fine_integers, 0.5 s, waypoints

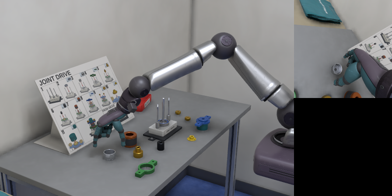R 606 374 60, -1 0 -100, 82 57 0, 59, tips 15 -4 124, 14 97 125, 6 43 74, -10 40 66, -22 39 60. Base. Camera -253 1469 749, 50 -79 -35, -84 -54 0
60630,37379,6001,-14445,-27786,4,5909,1497,-390,12415,1442,9698,12549,614,4339,7407,-1012,4024,6575,-2171,3866,5978,0,0,0

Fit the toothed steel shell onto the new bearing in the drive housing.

60630,37379,4601,-14496,-27834,-4,5959,1526,-385,12446,1438,9644,12543,615,4340,7418,-1015,4014,6570,-2121,3864,5932,-10,17,1
